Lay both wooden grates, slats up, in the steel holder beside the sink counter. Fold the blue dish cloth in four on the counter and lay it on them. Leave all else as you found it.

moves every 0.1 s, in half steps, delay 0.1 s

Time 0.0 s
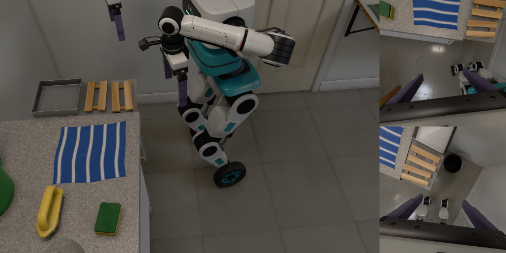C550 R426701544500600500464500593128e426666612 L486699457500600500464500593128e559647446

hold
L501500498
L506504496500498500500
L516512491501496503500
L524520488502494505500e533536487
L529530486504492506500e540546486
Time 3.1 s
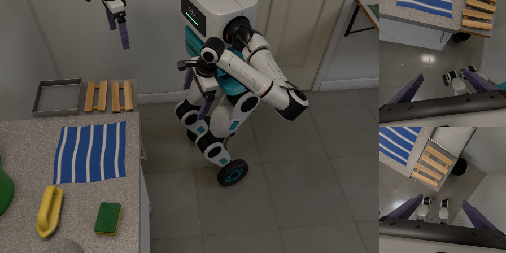C550 R429701531500600500452500588128e421666596 L501725467478597510464482591128e580695439

L501500498 B501500562
R501500498 B501500566
B501500571
B501500575
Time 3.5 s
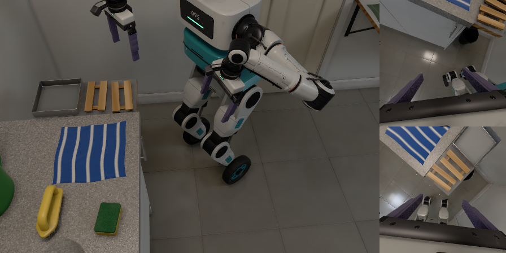C550 R439701510500600500435500576128e417666574 L522725462476597505446482582128e604695450

B501500578
L502500501 B502500580
B502500582
B502500583
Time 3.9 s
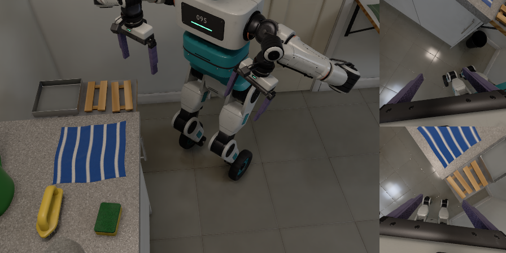C550 R455701490500600500419500559128e419666547 L547725462476597500428482567128e629694470

B501500583
B501501583
B501501582
B502500581
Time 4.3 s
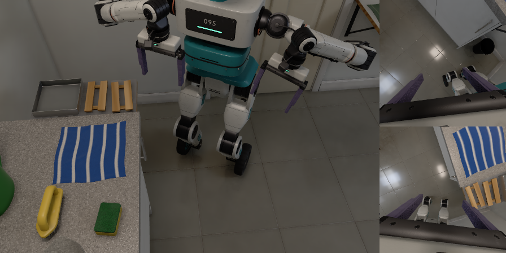C550 R474701474500600500408500540128e428666518 L570725468476597494415482550128e651694497

B501500579
B501500576
B501500573
B501500569
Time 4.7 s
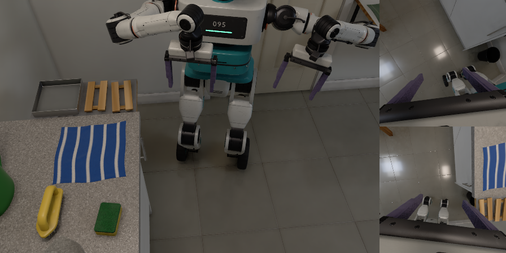C550 R502701462500600500401500513128e443666494 L596725481479597488405482525128e664694527

B501500564
B501500559
B501500554
B501500548
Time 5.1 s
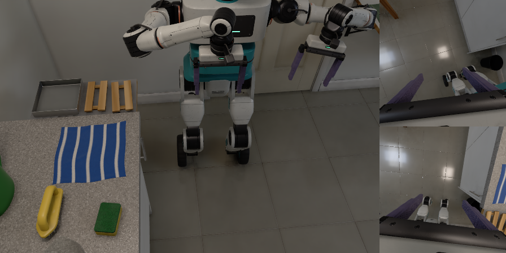C550 R524701458500600500400500493128e459666478 L611725495482597484402482505128e670694554

B501500542
B501500535
R497500501 L498500499 B501500528
B500500521
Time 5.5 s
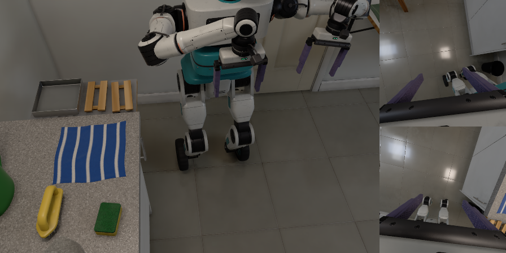C550 R538701457500600500402500480128e472666469 L620725506484597482402482492128e670694572

B500500514
R498500499 L500500500 B500500507
B504500502
B513500500
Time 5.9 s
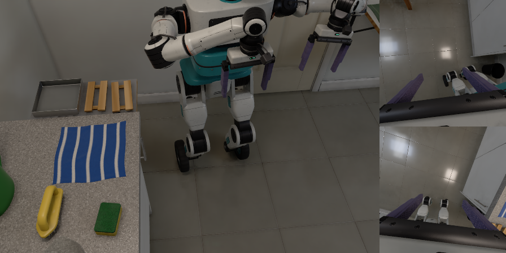C550 R543701458500600500403500476128e476666466 L623725510485597481402482488128e670695577

L501502498 B524500500
B536500500
B546500500
B554500500
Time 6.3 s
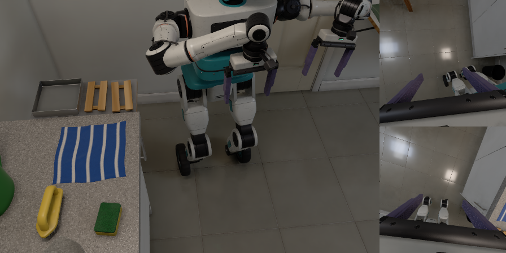C550 R545701448500600500403500476128e478666457 L625725501485597481402482488128e672695568

B559500500
B563500500
B565500499
B565500499
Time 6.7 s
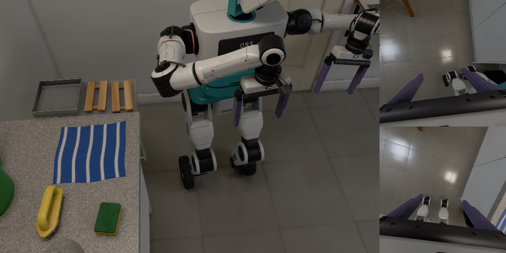C550 R551701424500600500403500476128e484666432 L631725476485597481402482488128e678695543

B562500500
B557500500
B551500500
B543500500
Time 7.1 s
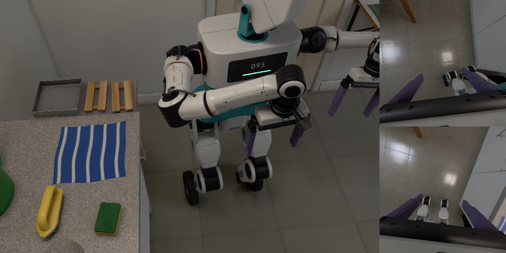C550 R558701397500600500403500476128e491666406 L638725449485597481402482488128e685695516

B533500500
B522500500
B510500500
B503500498
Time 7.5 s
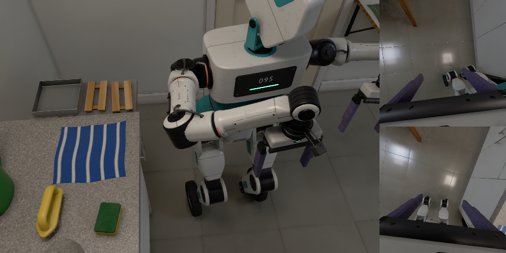C550 R561701382500600500403500476128e494666391 L641725435485597482402482488128e689695501

B501500493
B502500486
B504500479
B507500472
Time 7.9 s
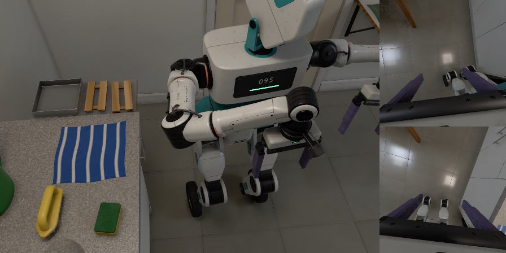C550 R559701381500600500402500478128e493666391 L640725432484597482402482490128e689695498

B508500466
L499500497 B509499460
R498500499 B510499455
B511499449
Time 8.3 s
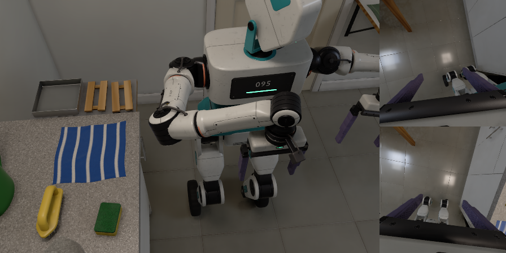C550 R549701377500600500401500488128e483666394 L634725420483597483402482500128e690696480

B512500444
R499500502 B513500439
B514499434
L498500499 B515499430
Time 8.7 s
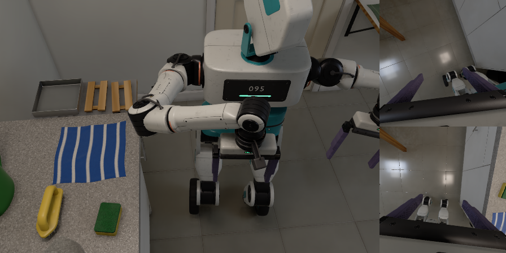C550 R533701374500600500400500502128e469666402 L624725404480597486403482514128e686696451

B515499427
B516499424
B517499421
R498500499 B517499419
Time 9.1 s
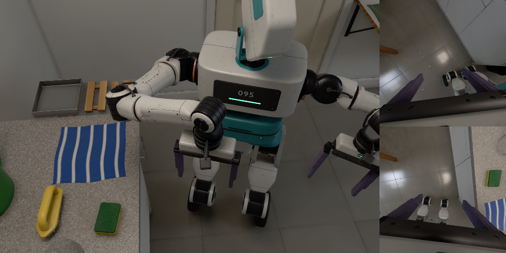C550 R506701375500600500404500527128e452666415 L601725381478597491409482538128e675696415

L498500499 B517498418
B517498417
B518499416
B518499416
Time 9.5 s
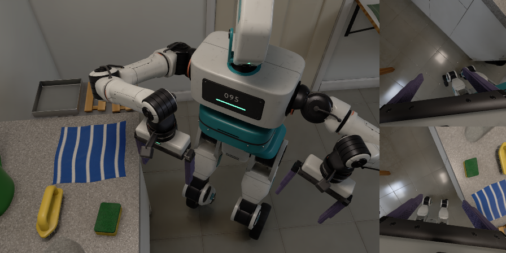C550 R482701381500600500412500547128e437666435 L577725366476597496419482556128e653697379

B518499416
R499500502 B517498418
B517498420
B516499422
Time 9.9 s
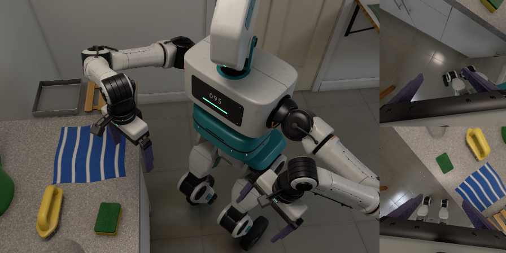C550 R455701396500600500429500570128e427666458 L541725355476597503439482577128e622697349

B516499424
B515499427
R500500500 B515499431
B514499435
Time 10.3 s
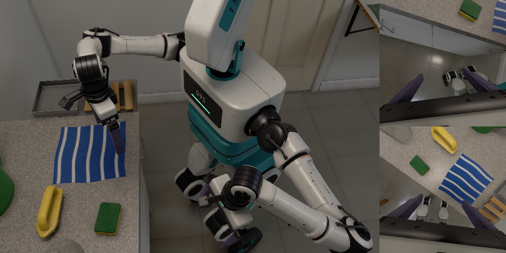C550 R436701414500600500447500585128e424666480 L511725354478597509458482589128e588697329

B513499440
B511500445
B510500450
B509500456
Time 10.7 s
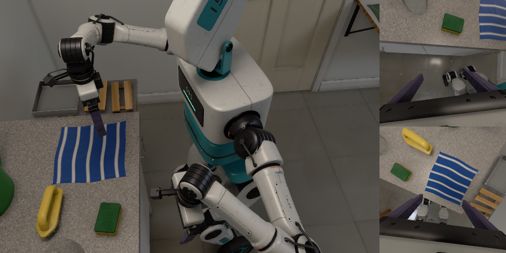C550 R424701431500600500464500593128e425666498 L486725358480597513475482595128e558697319

R501500498 B508500462
L501500498 B507500468
B506500474
B504500480
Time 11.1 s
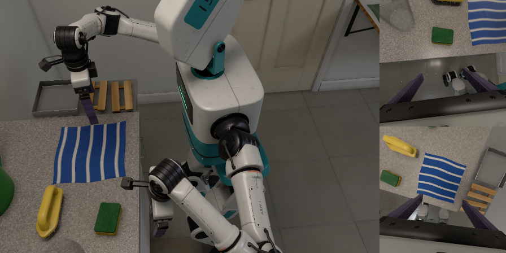C550 R419701442500600500475500597128e427666509 L472725363481597515487483598128e539696316

L500498500 B503500487
R501500498 B501500494
hold
hold
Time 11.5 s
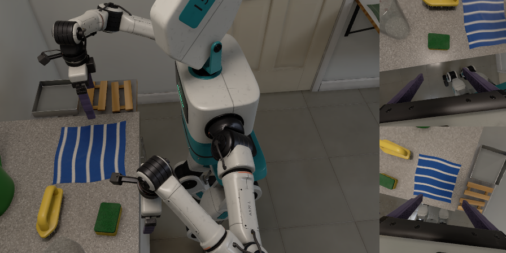C550 R417701446500600500479500598128e428666513 L467725365482597516491482598128e532696315

L502500501
hold
hold
R506512517500514500493e503496525
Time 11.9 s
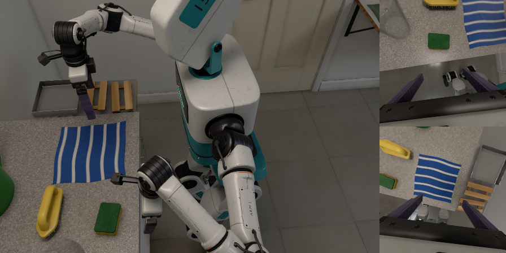C550 R417701446500600500479500598128e428666513 L467725365482597516491482598128e532695315

R511524537500530500480e507490552
R515534555500546500500e517480578
R520544568500558500466e528472593
R524550576500564500500e536474598
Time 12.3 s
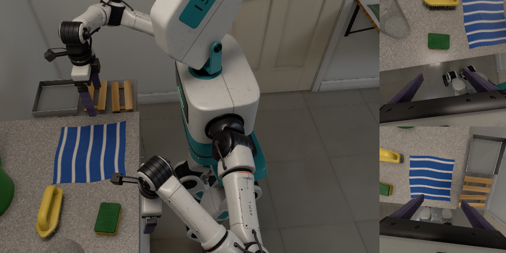C550 R419706453500600500500500600110e430664523 L467725365482597516491482598128e532696315

R525552579498566499486e536492594
R524552580499566497500e532512588
R524554580501568498486
R524554580501568498500
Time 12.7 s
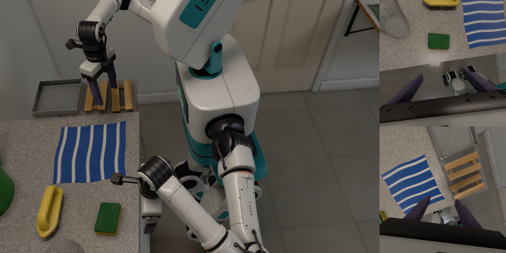C550 R425717470500600500547501588080e438662544 L467725365482597516491482598128e533695315

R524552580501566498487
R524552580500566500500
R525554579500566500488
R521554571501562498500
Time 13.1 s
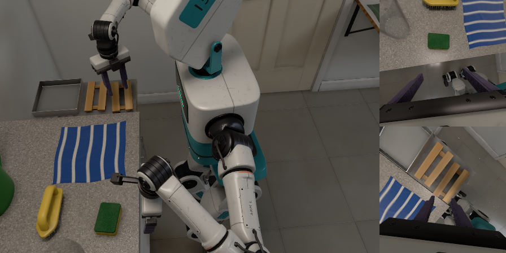C550 R430729488500600500584501553053e447670561 L467725365482597516491482598128e533695315

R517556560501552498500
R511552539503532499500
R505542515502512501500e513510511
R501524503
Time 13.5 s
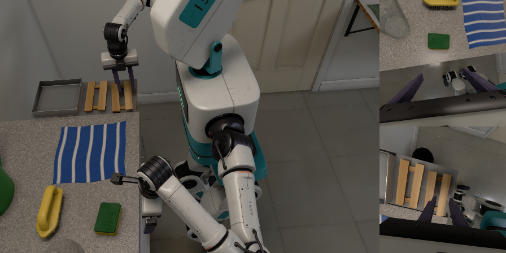C550 R434741501500600500598500518041e457678572 L467725365482597516491482598128e533695315

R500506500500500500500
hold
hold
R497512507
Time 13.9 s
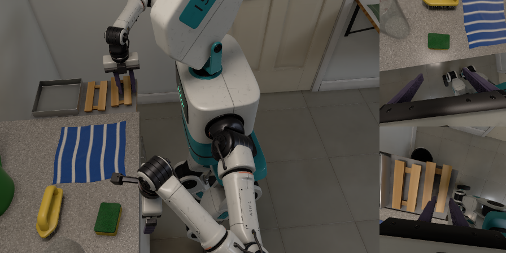C550 R434744501500600500598500517041e457678573 L467725365482597516491482598128e532696315

R496524516
R497528512
R499528504
R500518500
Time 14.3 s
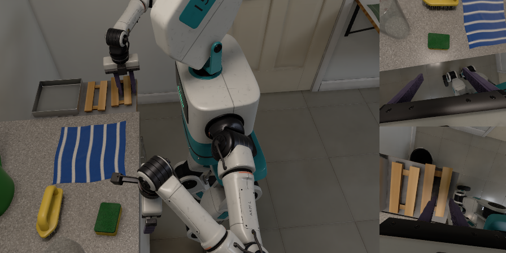C550 R433748503500600500598500517041e459680574 L467725365482597516491482598128e532696315

R500506500
hold
R500500500500500500481
hold
hold
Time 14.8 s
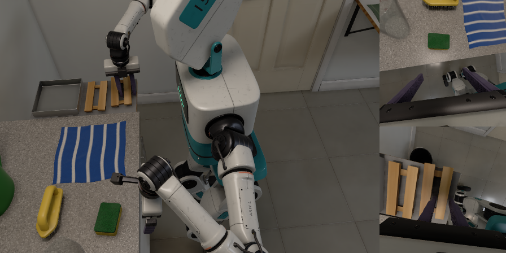C550 R433750503500600500598500518041e459681574 L467725365482597516491482598128e532696315

hold
hold
hold
R500496500
R500476500500500500490
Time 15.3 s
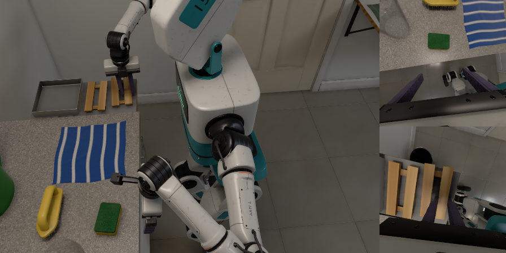C550 R433750503500600500598500517029e459681574 L467725365482597516491482598128e532696315

R498454499
R488440497
R469436496
R436458494501502498500
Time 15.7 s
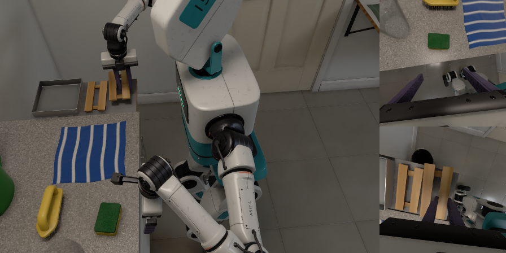C550 R431740503500600500598500517029e459678574 L467725365482597516491482598128e532696315

R407484491500504500500e462480466
R394500490502504501500e456482459
R392500492501504503500e457488457
R392502492e454496452
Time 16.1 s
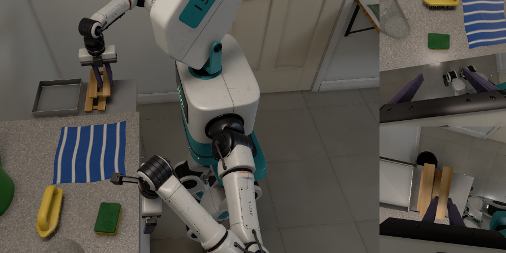C550 R412736501502600500599498515029e451674566 L467725365482597516491483598128e532695315

R390502491500504504500e456494448
R390502491
R390502489501504503500
R390502489499504502500
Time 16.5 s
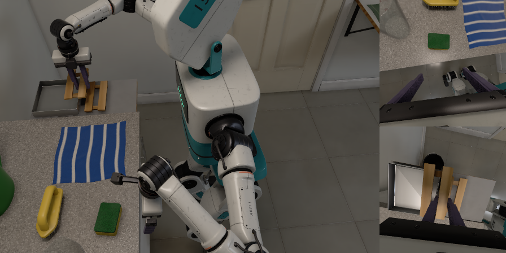C550 R391736499501600500599499513029e441673555 L467725365482597516491483598128e532695315

R392502490
R402502493500502504500
R416506495502504505500
R446518496
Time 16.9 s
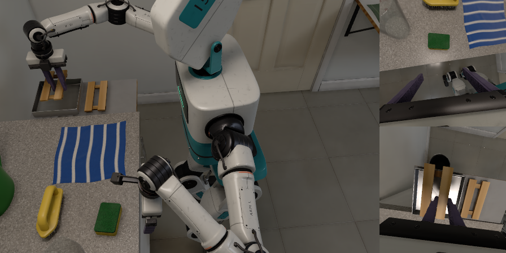C550 R366736497501600499599499510029e431674537 L467725365482597516491483598128e532695315

R475526499501500503500
R490520503
hold
hold
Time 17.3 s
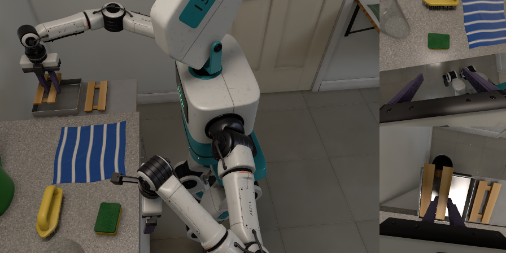C550 R361740497500600500600500510029e428677530 L467725365482597516491482598128e532695315

hold
R499506502
R499512504
R499524504
R497530501
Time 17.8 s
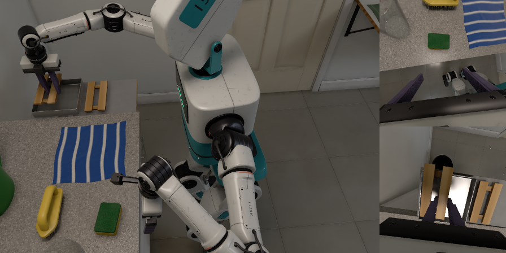C550 R361741497500600500600500510029e428677530 L467725365482597516491482598128e532695315

R494530500
R487526499
R487522499
R492520499
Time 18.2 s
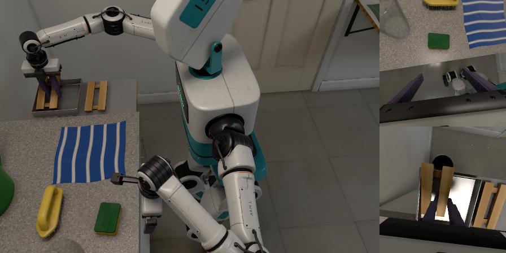C550 R360747497500600500600500509030e427680529 L467725365482597516491482598128e532695315

R494522500
hold
hold
hold
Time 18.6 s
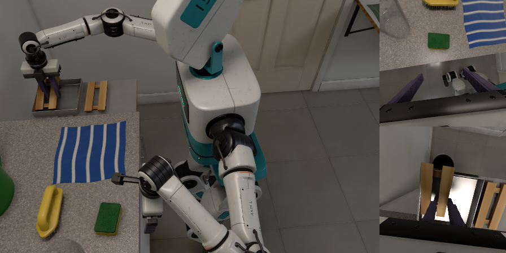C550 R359747497500600500600500509030e427681528 L467725365482597516491482598128e532695315

R499504497496498500500
R503490493490498498500
R507478483482500497500
R511470478477500498500
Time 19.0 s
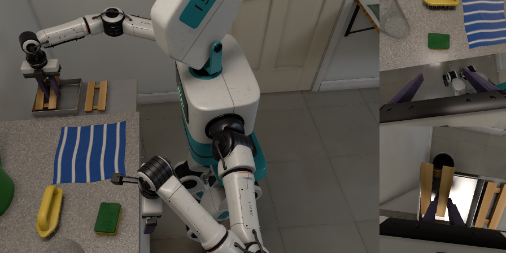C550 R359747496501600497600500510029e427681529 L467725365482597516491482598128e532695315

R511474477475500499500
R509482478477500498500
R507490488486500499500
hold
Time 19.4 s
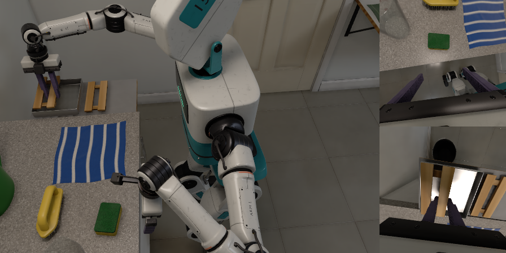C550 R361742491502598480600500510029e429681534 L467725365482597516491482598128e532695315

R500500500
hold
R500504500
R500516500
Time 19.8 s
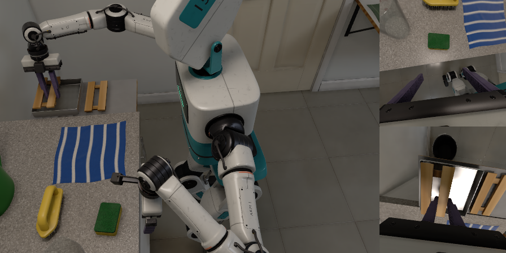C550 R362741491502597477600500510029e429681535 L467725365482597516491482598128e532695315

R500530500
R496534499
R490528498497500501500
R487522499
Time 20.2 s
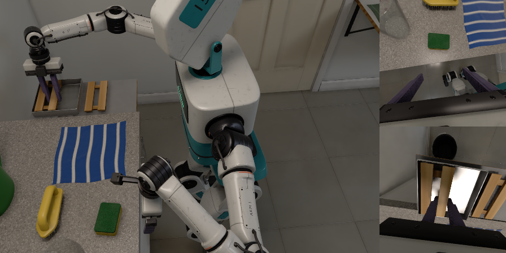C550 R361747491502597477600500510029e429683535 L467725365482597516491482598128e532695315

R491518501
R496510500502500501500
R498504499
hold
